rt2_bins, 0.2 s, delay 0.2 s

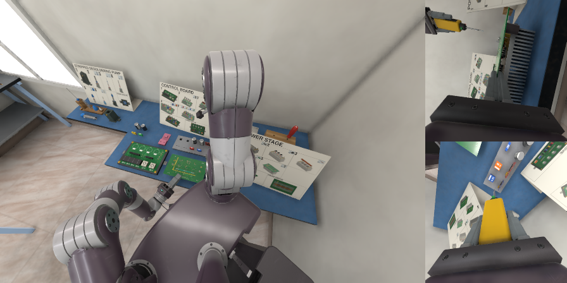R 231 -418 314, -9 -21 -97, 92 -39 0, 46. L 302 -126 72, 8 -100 1, 1 -1 -100, 2. Base. Head -49 57. Camera -13 -54 848, 36 -41 -84, -75 -66 0

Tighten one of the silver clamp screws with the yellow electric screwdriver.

0 128 160 122 128 127 99 156 128 128 128 128 128 128 255 128 128 128 128 128
